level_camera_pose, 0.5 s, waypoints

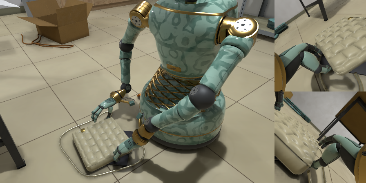R -175 672 724, -36 84 -40, -65 -54 -54, 61, tips 13 0 104, 19 74 106, 3 73 105. L -53 680 533, -11 96 28, 85 -5 53, 46, tips 20 -10 104, 20 -69 105, 3 -69 105. Camera 728, 0 57 82, 100 0 0
R456668431464584460435446446061t500500500i500500500m500500500 L487670383489596528585495553046t500500500i500500500m500500500

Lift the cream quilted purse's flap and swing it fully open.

R456666431465587464439450439044t521509499i499499500 L488670383482591538589499545055t502506500i498499500
